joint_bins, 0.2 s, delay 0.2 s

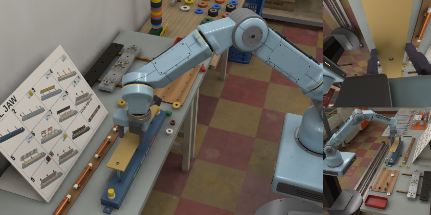R joints -21 45 16 76 -32 72 -71, 589 302 121, 0 0 -100, 100 0 0, 55. Torso joints 505. Base. Camera 238 1097 1003, 25 -71 -66, -94 -33 0

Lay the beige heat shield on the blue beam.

128 129 128 129 128 126 129 163 128 128 128 128
